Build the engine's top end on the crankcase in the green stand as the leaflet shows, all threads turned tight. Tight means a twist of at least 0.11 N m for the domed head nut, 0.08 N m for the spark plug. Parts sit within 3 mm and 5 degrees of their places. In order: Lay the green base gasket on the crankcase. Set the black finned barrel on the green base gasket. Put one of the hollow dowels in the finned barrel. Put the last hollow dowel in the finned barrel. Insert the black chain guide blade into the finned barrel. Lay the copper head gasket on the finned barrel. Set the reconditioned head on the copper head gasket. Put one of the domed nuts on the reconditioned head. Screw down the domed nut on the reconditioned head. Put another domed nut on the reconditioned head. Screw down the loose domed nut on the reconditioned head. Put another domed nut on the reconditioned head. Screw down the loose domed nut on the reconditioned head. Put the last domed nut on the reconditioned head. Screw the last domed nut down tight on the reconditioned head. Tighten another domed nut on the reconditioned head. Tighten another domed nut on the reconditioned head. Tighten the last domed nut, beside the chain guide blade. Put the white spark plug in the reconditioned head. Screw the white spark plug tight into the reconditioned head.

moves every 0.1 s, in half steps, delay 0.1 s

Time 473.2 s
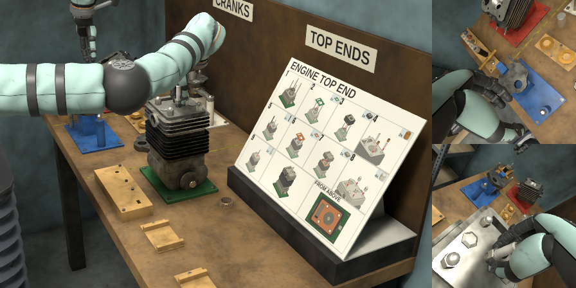C526 R481616550500600498461502592012t512527604i520551605m505550604e461578466 L419606602519591462542458419032t513484605i520439605m505438605e352540623

R499496494503610499500i499493498m500496499
R498496499503610499500
R496496500501608498500i498490497
R496496500501608498500t504510497
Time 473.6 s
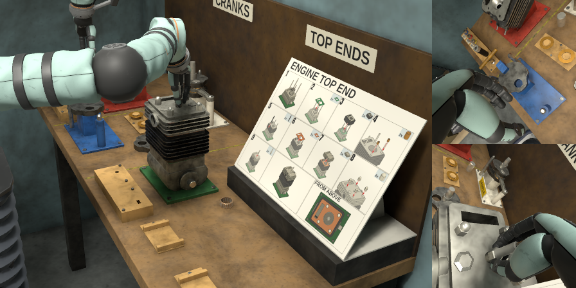C526 R481616549500600499542501591008t511529603i520551605m505547603e462567455 L419606601519591462542458419032t513484605i520439605m505438605e352541623

R497496501501610498500
R497496501501610498500
R498496499501610498500
R499496502499610497500t505511496i499493498
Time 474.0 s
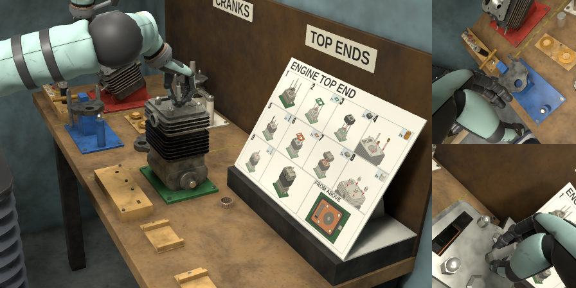C526 R481616549499600500595500530008t511528604i520550605m505547603e460557465 L419606601519591462542458419032t513484605i520439605m505438605e352541623

R499496502498610499500
R500496500498610499500t506511497i499495499
R500494500498552499500t503505499i499498499m500499500
R500496500498462499500t501500500i500501500m500501500
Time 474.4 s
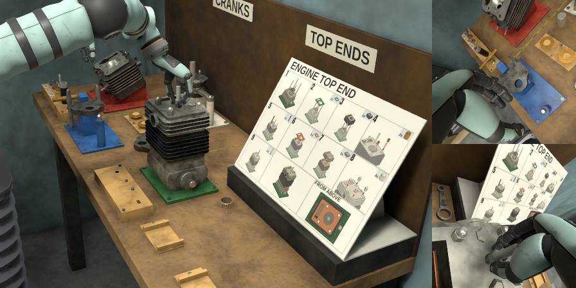C526 R481615549500600500589500455008t509527604i520549605m505547603e451551487 L418606602519591462542458419032t513484605i520439605m505438605e352541623

R502498497500408500500t501499500i500501500
R502496497502392501500t501499500i500502500m500501500e541528405
R501496498499390502500t500499500i500502500m500502500
R498498499499388502500t500498500i500504500m500504500
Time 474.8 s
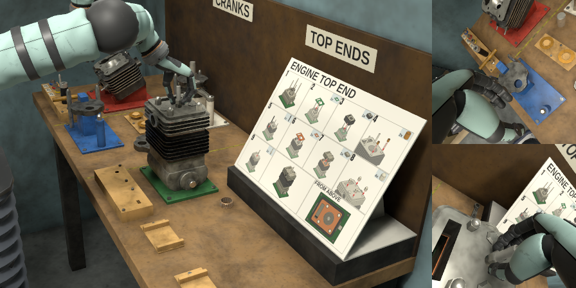C526 R481615549500600500598500519013t510524604i520551605m505548604e457553474 L419606601519591462542458419032t513484605i520439605m505438605e352541623

R498498499500388500500t501496500i500506500m500509501
R499498497500388500500t502496500m500509501
R499496497502388501500t502498500m500506501
R501496498502390501500t502502500i500499500m500501501
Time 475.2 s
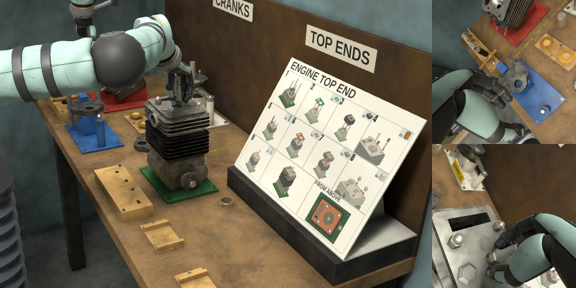C526 R481616549500600498552502586024t512520604i520557605m505557605e462563457 L419606602519591462542458419032t513484605i520439605m505438605e352540623

R501496498502390501500t501507500i500495500m500496501
R499496502502390501500t500506500
R499498502502390501500t500505500i500495500m500495500
R497498501502390501500t500501500i500499500m500499500
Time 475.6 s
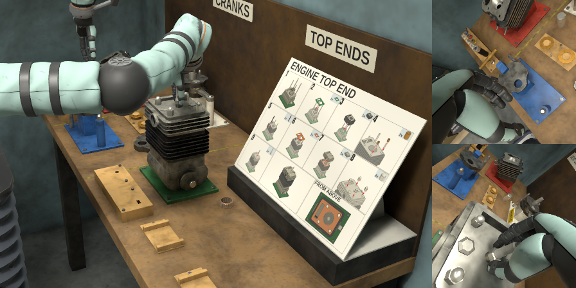C526 R482615549501600499471501596016t513526604i520554606m505554606e462574459 L419606601519591462542458419032t513484605i520439605m505438605e352540623

R496496500502448501500t500503499i499497499m500498499e490520557
R497496498500538500500t501508497i499495498m500496498
R497498493498594499500t501512496i499494498m500495497
R498496492499608497500
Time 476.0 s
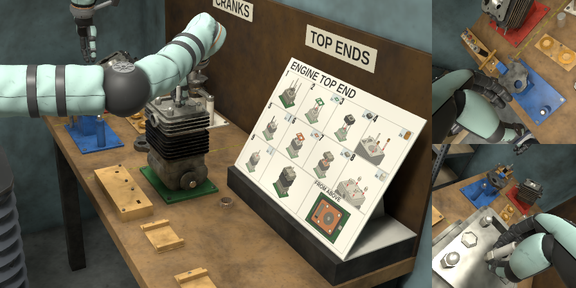C526 R482616550500600499461501592011t512528604i520552605m505551604e461579466 L419606602519591462542458419032t513484605i520439605m505438605e352540623

R498496496501608498500t503510497i499494498m500497499
R497496498503610499500i499492498
R496496500501610498500
R497496501501610498500i499492498
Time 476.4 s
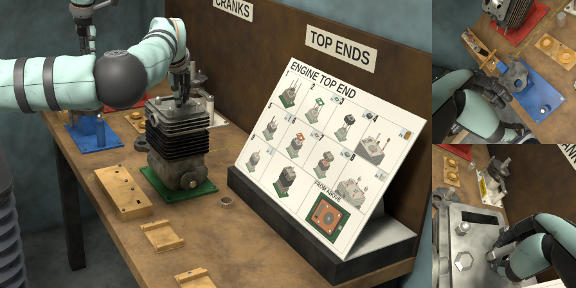C526 R481616549500600499542501591008t511530603i520552605m505548603e462570454 L419606601519591462542458419032t513484605i520439605m505438605e352540623

R497496501501608498500t505510497
R497496501501610498500
R497496501499610497500
R497496501498610499500e466454602
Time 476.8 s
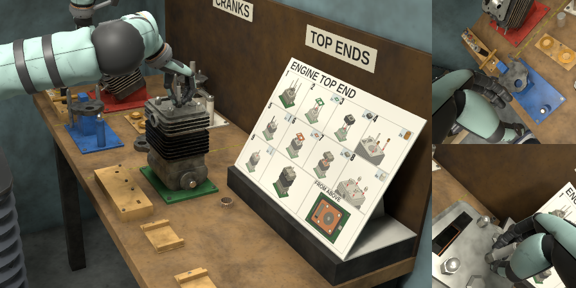C526 R481616548499600501595501530008t510529603i520550605m505548603e460560465 L419606601519591462542458419032t513484605i520439605m505438605e352540623

R499496502498610499500t507512497i498494498
R499496502497610498500
R502494501497582498500
R502494501499536497500
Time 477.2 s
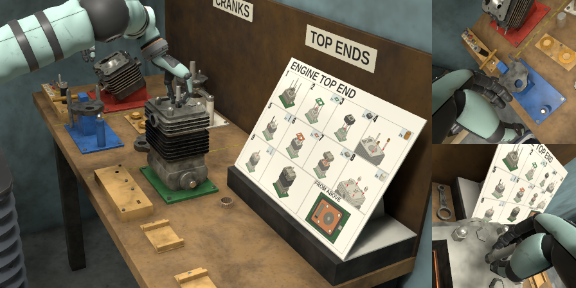C526 R480616549500600500588500452008t510529604i520550605m505548603e452552486 L418606602519591462542458419032t513484605i520439605m505438605e352541623

hold
Rt509511496
hold
R503496499t504505499i500497499m500499500
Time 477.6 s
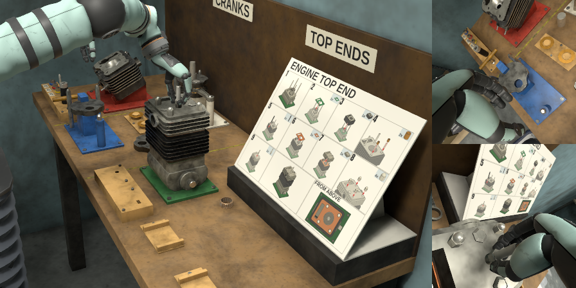C526 R480615549501600500583500445008t510528604i519550605m505548603e449551491 L419606601519591462542458419032t513484605i520439605m505438605e352541623

R503498499t499500500i500501500m500501500
R503498499499476502500t499499500
R504498498499436502500t500499500i500502500m500502500
R502498497500412500500t501499500i500503500m500503500
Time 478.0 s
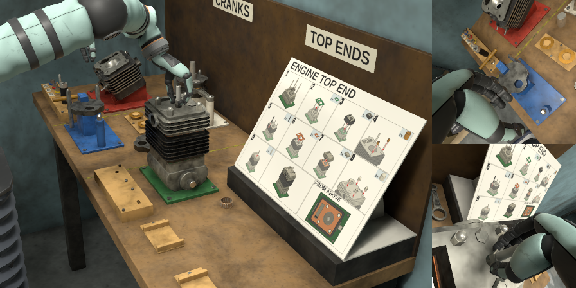C526 R481616549500600500590500457012t508526604i520551605m505549603e450551489 L419606602519591462542458419032t513484605i520439605m505438605e352541623

R500498496500406500500t501498500i500504500m500504500
R499498494499404502500t502495500i500505500m500507501
R500496496499402502500t503495499e526536417
R501496498500404500500t503497500
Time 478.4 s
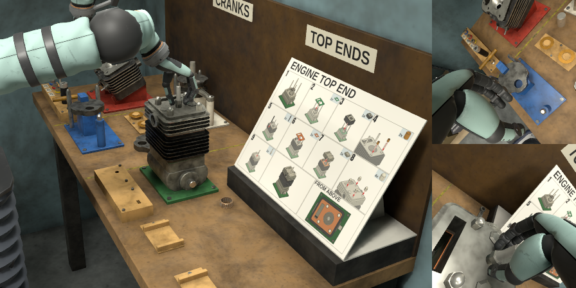C526 R481616549500600499596500527021t510522604i520556605m505555604e459557471 L419606602519591462542458419032t513484605i520439605m505438605e352541623

R499498497500404500500t502500500m500501501
R499498497500404500500i500501500
R501498498502404501500
R501498498502404501500
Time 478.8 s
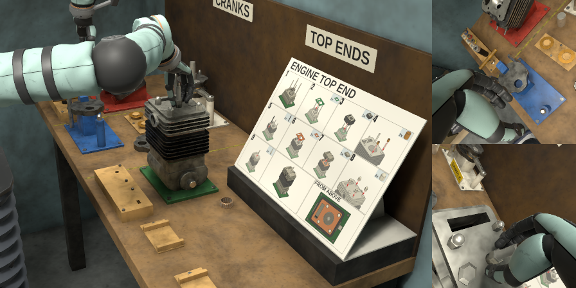C526 R481616549501600499554501584025t513521604i520558605m505558605e462565457 L419606602519591462542458419032t513484605i520439605m505438605e352541623

R501498498502404501500
R500496500501404503500m500501500
R497496501500406500500
R497498501501430498500
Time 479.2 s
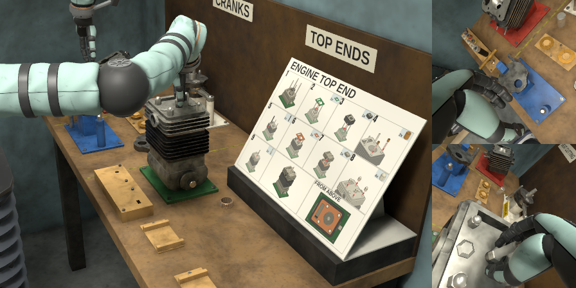C526 R482615549500600499475501597025t513521604i520558605m505558605e462576460 L419606601519591462542458419032t513484605i520439605m505438605e352541623

R496498500502468501500
hold
hold
Rt500505500i500496500m500495500
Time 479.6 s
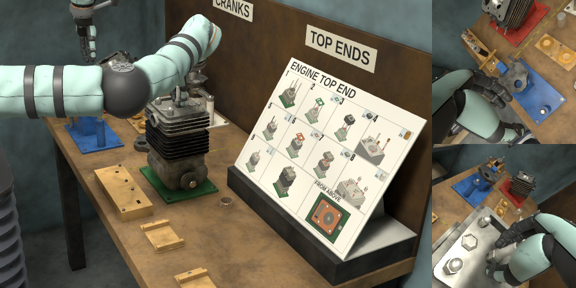C526 R481616549500600500462500592025t513521604i520558605m505558605e462578463 L419606602519591462542458419032t513484605i520439605m505438605e352541623

hold
Ri500496500m500495500
Rt500504500i500496500m500495500
Ri500496500m500495500
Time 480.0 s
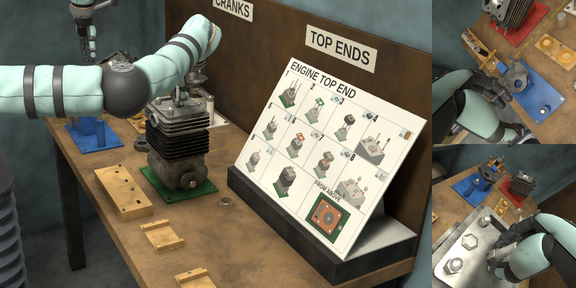C526 R481616549500600500462500592016t513525604i520554605m505553605e462578463 L419606602519591462542458419032t513484605i520439605m505438605e352541623

Rt500504500i500497500m500495500
Rt500499500i500501500m500495500
Rm500494500
Rm500494500
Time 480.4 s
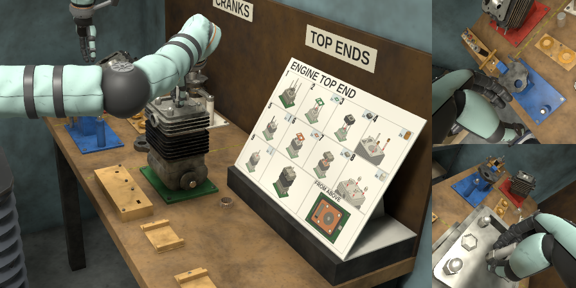C526 R481616549500600500462500592012t513526605i520553606m505548606e462578463 L419606602519591462542458419032t513484605i520439605m505438605e352541623

Rt500505499i500497499m500497498
Rt501513496i499493498m499494496
Rt502520493i499490497m499491494
R498496496498526499500t501515495i499493498m499493496
R498496496498564499500i499492498
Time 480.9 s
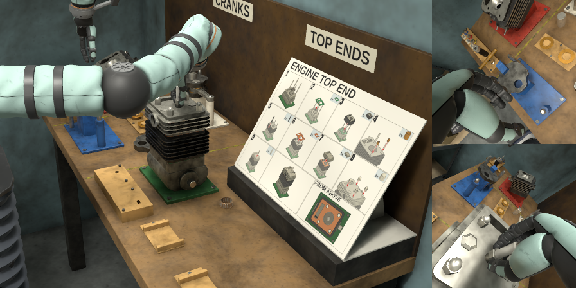C526 R481616549500600500462500592008t513528604i520552605m505545605e462578463 L419606602519591462542458419032t513484605i520439605m505438605e352541623

R498496496501588498500t502516494i498491497
R498496496501594498500t502518494i498490497m500494497
R497496498501594498500t503518493m500493497
R497496498500594500500t503518493i498490496
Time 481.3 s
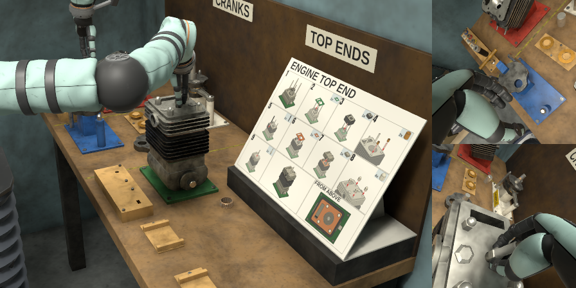C526 R482616549501600499520501598006t512529604i520551605m505544604e462570455 L419606601519591462542458419032t513484605i520439605m505438605e352541623

R497496501502596501500
R497496501501596498500
R497496501501596498500
R497496501499596497500e480462580
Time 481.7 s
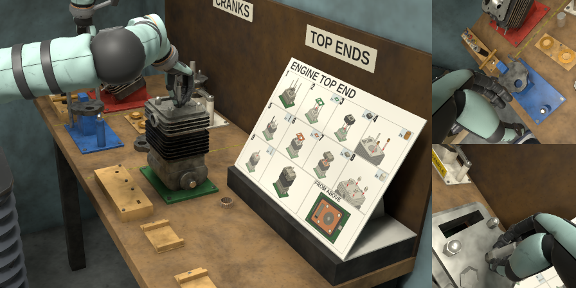C526 R481616549500600500580500560006t512529604i520551605m505544604e461561460 L419606601519591462542458419032t513484605i520439605m505438605e352541623

R499496502498596499500
R499496502498596499500
R499496502498596499500t505520492i499492497m500495497
R499496502498596499500
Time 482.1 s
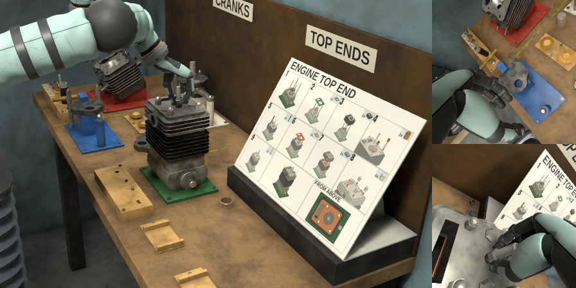C526 R481616548500600500600500491006t510528604i519550604m505544605e456553477 L418606601519591462542458419032t513484605i520439605m505438605e352541623

R499494502498570499500
R502494501499530497500
R502494501500508500500
Rt508520492m499493496
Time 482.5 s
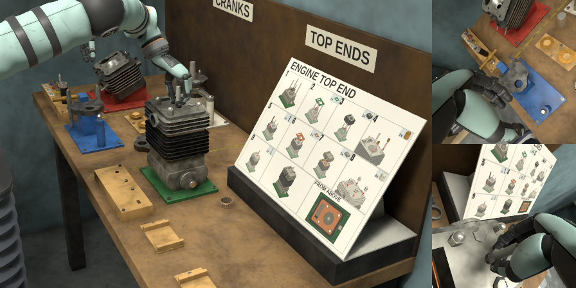C526 R480616549501600500584499445006t509529604i520549604m505545605e449550491 L418606602519591462542458419032t513484605i520439605m505438605e352541623

R502496501500500500500
hold
R498498499
Rt509520492m500493497
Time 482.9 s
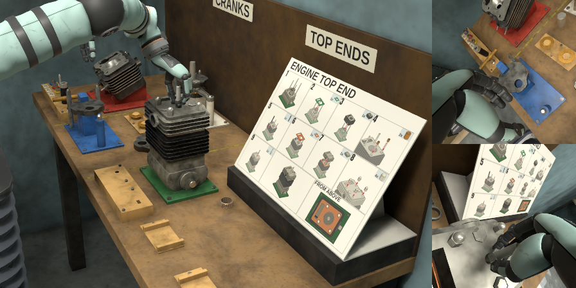C526 R480616549501600500583499444006t509529604i520549604m504545604e449551491 L418606601519591462542458419032t513484605i520439605m505438605e352541623

hold
hold
hold
R502496501t505511497i499495499m500497499
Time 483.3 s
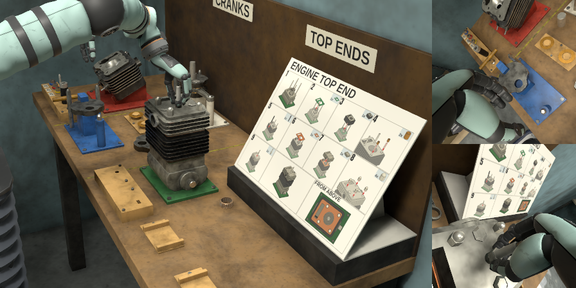C526 R480616549501600500583499444006t511529604i520550604m505545605e449550491 L418606602519591462542458419032t513484605i520439605m505438605e352541623

R503494502t500501500i500499500m500499500
Rt500499500i500501500m500501500
Rt500499500i500502500m500502500
R500496500t501500499i500503500m500502499
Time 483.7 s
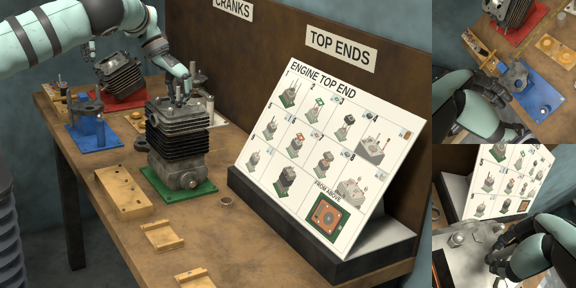C526 R481616549501600500583499444009t509526604i520550605m505546605e449550491 L419606601519591462542458419032t513484605i520439605m505438605e352541623

Rt501499499i500503500m500502499
Rt503495499i500507500m500511499
Rt504495500i500505500m500512500
Rm501509501
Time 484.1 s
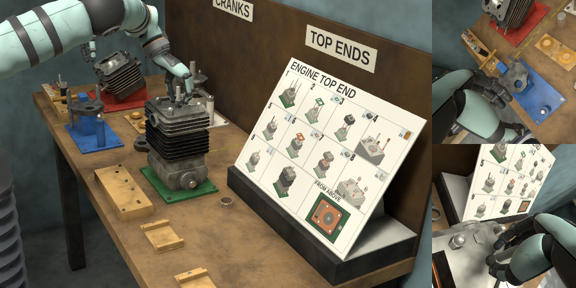C526 R481615549501600500583499444017t510524604i520555605m505551604e449550491 L419606602519591462542458419032t513484605i520439605m505438605e352541623

Rt501499501m501502501
R498496496500482500500i500500501
R499498497500444500500
R500498496499416502500
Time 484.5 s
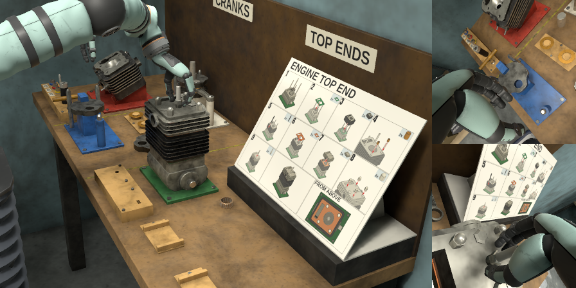C526 R481615549501600500586499449026t513520604i520558605m506558605e449550490 L419606602519591462542458419032t513484605i520439605m505438605e352541623

R500498496501408503500
R500498496502408501500
R499496497500408500500
R499496497500406500500
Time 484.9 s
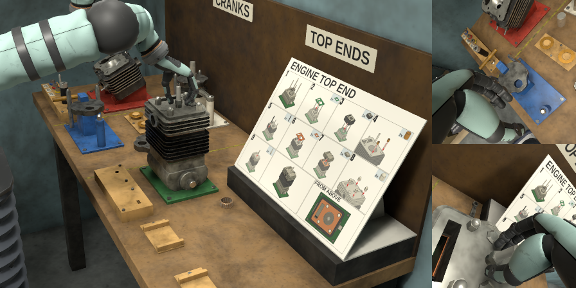C526 R481616549500600499599500514025t513520605i520558606m506558605e458555472 L419606601519591462542458419032t513484605i520439605m505438605e352541623

R499498497502406501500
R501498498502424501500
R501498498502462501500
hold
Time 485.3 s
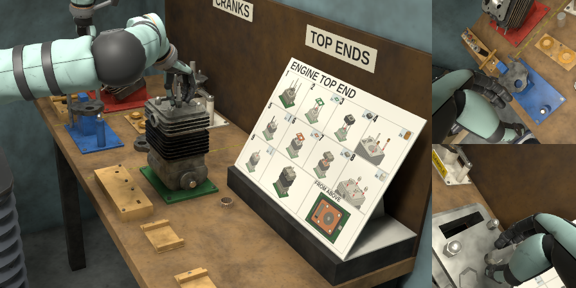C526 R481615549501600499569500572025t513520605i520558606m506558605e462563458 L419606601519591462542458419032t513484605i520439605m505438605e352541623

hold
Rt500505500i500494500m500495500
hold
Rt500505500i500493500m500495500
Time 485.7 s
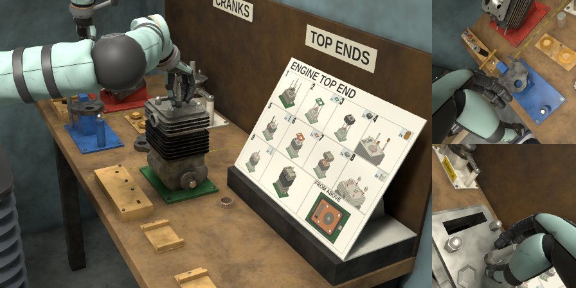C526 R481615549501600500566500575023t513521605i520557606m506557605e462564457 L419606602519591462542458419032t513484605i520439605m505438605e352541623

Rt500505500i500493500m500495500
Rt500499500i500493500m500495500
Rt500499500i499498499m500494500
Rm500494500
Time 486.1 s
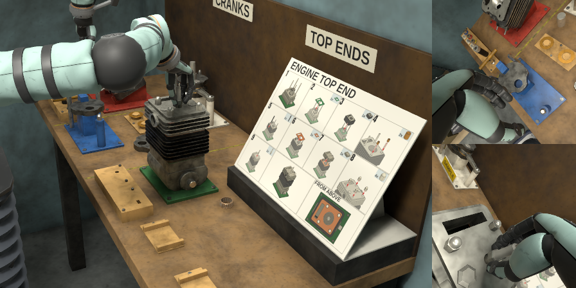C526 R481615549500600500567500575013t513525605i521551607m506550605e462564457 L419606602519591462542458419032t513484605i520439605m505438605e352541623

Rm500494500
Rt500505499i499495499m500498499
Rt501514496i499491497m499496497
R497496498t502522493i498487496m499492495
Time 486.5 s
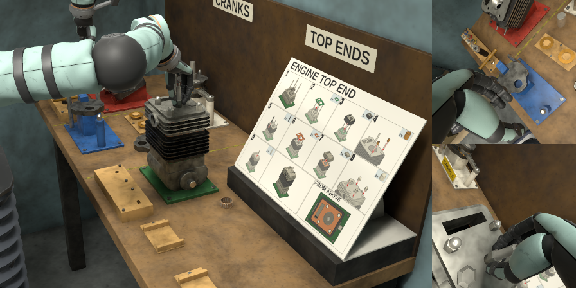C526 R482615549500600500567500575011t513524605i520550606m506545606e462564457 L419606602519591462542458419032t513484605i520439605m505438605e352541623

Rt502520493
R497496498500516500500t503520493i497487495
R497496498500554500500i497486495
R497496498500582500500t503521492i497486494m499492495
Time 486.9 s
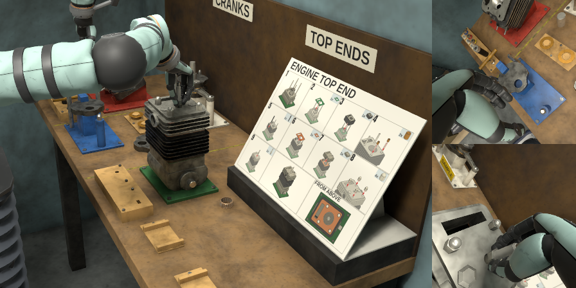C526 R481615549500600500570500571007t512527604i521549606m505545605e462563458 L419606601519591462542458419032t513484605i520439605m505438605e352541623

R496496500500590500500t504523491i497485494m499491495e482462576
R496496500498592499500
R496496500499592497500t507523491
R497494501499574497500
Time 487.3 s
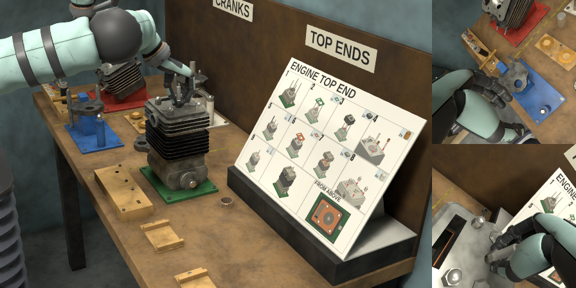C526 R481616549499600500599501514006t509528604i522548606m505545605e458555472 L419606601519591462542458419032t513484605i520439605m505438605e352541623

R497494501501538498500
hold
Rt509523490m499490494
hold
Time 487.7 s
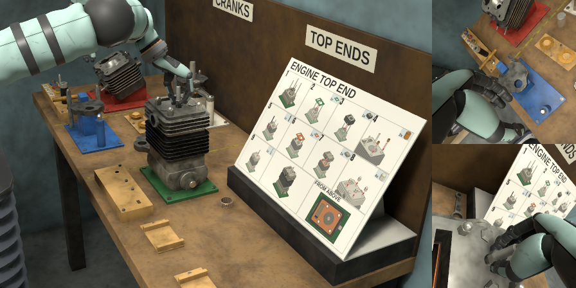C526 R481616549500600500598500480006t509528604i522547606m506545605e454552480 L419606601519591462542458419032t513484605i520439605m505438605e352541623

R499494502500520500500
R499496502500560500500
R498494503500570500500t510523490i495486494
R498494503498538499500
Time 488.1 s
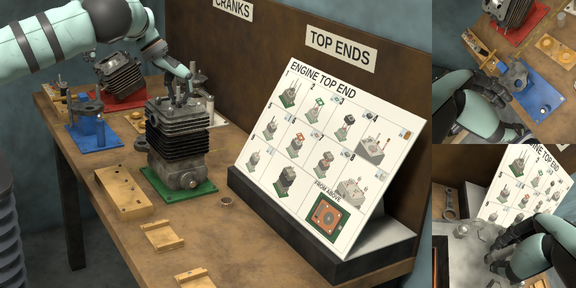C526 R481616548500600500592500460006t509528604i522547605m507545605e452551486 L419606601519591462542458419032t513484605i520439605m505438605e352541623

R501494503501512498500
R501494503
hold
R501494503500500500500t506513496i498492497m498494497
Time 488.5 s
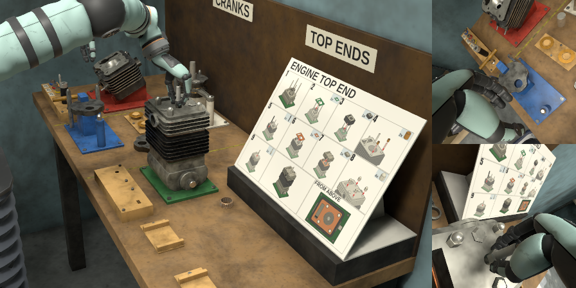C526 R481616548500600500583500445006t510528604i521548606m507545605e449551491 L419606601519591462542458419032t513484605i520439605m505438605e352541623

R500494504t501501500i500499500m500499500
R500494504500478500500t500499500i500501500m500501500
R498496503500436500500t501499500i500502500m501502500
R499498502500404500500t501498499i500502499m501501499
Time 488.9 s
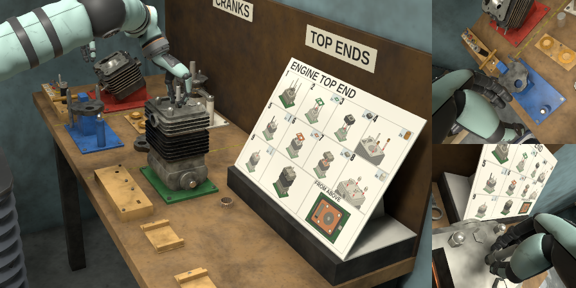C526 R481615549500600499587500450009t509526604i521549606m506547606e450551489 L419606602519591462542458419032t513484605i520439605m505438605e352541623

R500496500502392501500i500502499m501502499
R500496500502390501500t502493500i499508499m500509499
R498496499502390501500t502493501i499508500m499511499
R498498499500392500500t502496501m499510500
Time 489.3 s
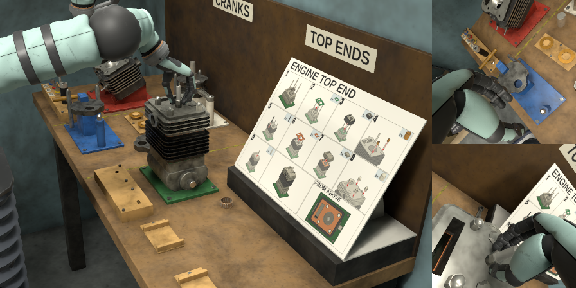C526 R481615549500600500597500526016t510523603i521553605m507551605e459557469 L419606602519591462542458419032t513484605i520439605m505438605e352541623

R498498499500392500500t502500500i500502500m499503500
R499498497499392502500t501502500m499499501
R501498498501392503500
R500498500501390503500
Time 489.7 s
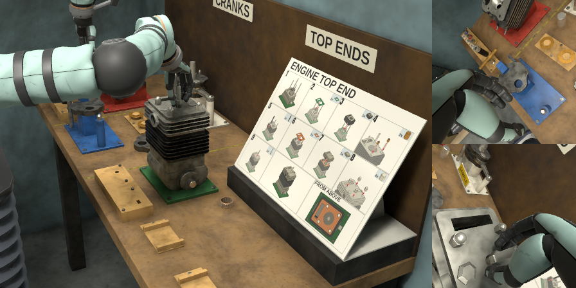C526 R481615549501600498546501589026t512520604i520558605m506559605e462567455 L419606602519591462542458419032t513484605i520439605m505438605e352541623

R499498502502390501500
R497498501502390501500
R496496500500390500500
R494496501500410500500
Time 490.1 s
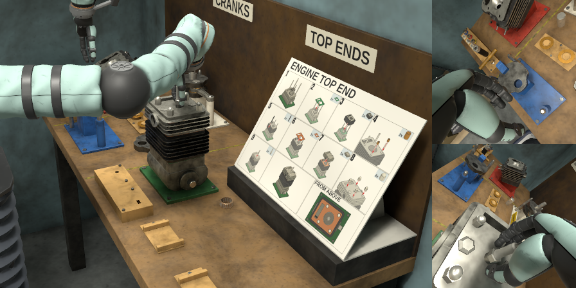C526 R481615549500600499466501594025t512521604i520558605m505558605e462577463 L419606601519591462542458419032t513484605i520439605m505438605e352541623

R494498501500454500500
hold
hold
R499496494t500504500i500496500m500495500
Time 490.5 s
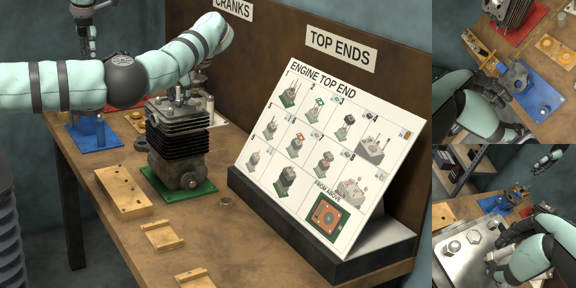C526 R481615550500600500431500572025t512521604i520558605m505558605e460578474 L419606602519591462542458419032t513484605i520439605m505438605e352541623

hold
Rt500504500i500495500m500494500
Rt500504500i500495500m500494500
Ri500495500m500494500
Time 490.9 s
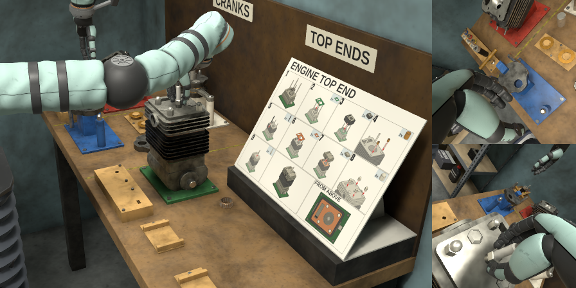C526 R481615550500600500431500572017t512524604i520554605m505553606e460578474 L419606602519591462542458419032t513484605i520439605m505438605e352541623

Rt500504500i500495500m500494500
Rt500499500i499500500m500494500
Rm500494500
Rt501509498i499495499m500497498
